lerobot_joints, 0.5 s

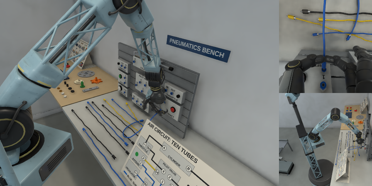R joints 40 42 15 107 -31 22 -58, 680 -333 151, 18 -12 -98, 55 84 0, 0, tips 0 -15 158, 30 95 177, 0 6 161, -30 95 176. Torso joints 602. Base. Camera -202 -471 769, 84 25 -49, 31 -95 5
{"j1.pos": 39.6, "j2.pos": 42.4, "j3.pos": 15.4, "j4.pos": 106.6, "j5.pos": -31.0, "j6.pos": 22.0, "j7.pos": -58.3, "grip.pos": 0, "thumb_x.pos": 0.0, "thumb_y.pos": -14.7, "thumb_z.pos": 158.5, "index_x.pos": 30.3, "index_y.pos": 94.5, "index_z.pos": 176.7, "middle_x.pos": 0.0, "middle_y.pos": 5.7, "middle_z.pos": 161.5, "ring_x.pos": -30.3, "ring_y.pos": 94.9, "ring_z.pos": 176.4, "t1.pos": 602.0, "forward.pos": 0.0, "left.pos": 0.0, "turn_left.pos": 0.0}

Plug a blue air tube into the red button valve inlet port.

{"j1.pos": 40.7, "j2.pos": 42.4, "j3.pos": 16.9, "j4.pos": 104.1, "j5.pos": -30.2, "j6.pos": 24.6, "j7.pos": -59.8, "grip.pos": 0, "thumb_x.pos": 0.0, "thumb_y.pos": 2.5, "thumb_z.pos": 146.9, "index_x.pos": 30.3, "index_y.pos": 95.2, "index_z.pos": 176.2, "middle_x.pos": 0.0, "middle_y.pos": -22.1, "middle_z.pos": 139.5, "ring_x.pos": -30.3, "ring_y.pos": 95.1, "ring_z.pos": 176.4, "t1.pos": 602.2, "forward.pos": -0.1, "left.pos": 0.0, "turn_left.pos": 0.0}
